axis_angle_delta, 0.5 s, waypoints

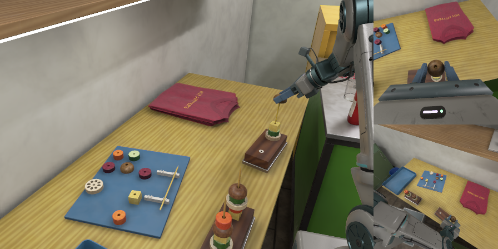R 213 -576 205, 66 -26 -70, -37 -93 -1, 44. Base. Camera 312 374 657, 20 -82 -53, -97 -23 0

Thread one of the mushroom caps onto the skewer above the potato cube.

position: 0.0 0.0 0.1; rotation: -0.38 -0.92 -0.02 0.5; gripper: 5.4
base: 0.0 0.0 0.0
